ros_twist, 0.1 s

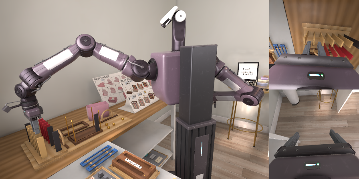R 322 -477 -5, 40 -55 -73, -81 -59 0, 110. L 92 768 164, 0 0 -100, 88 48 0, 24. Base. Camera -721 499 542, 92 -28 -27, -31 -95 -6

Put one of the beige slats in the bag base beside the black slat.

right_twist: {linear: {x: 0.000, y: 0.000, z: 0.000}, angular: {x: 0.00, y: 0.00, z: 0.00}}
right_gripper: {position: 0.110}
left_twist: {linear: {x: 0.002, y: -0.009, z: -0.049}, angular: {x: 0.00, y: 0.00, z: 0.00}}
left_gripper: {position: 0.024}
cmd_vel: {linear: {x: 0.000, y: 0.000}, angular: {z: 0.00}}
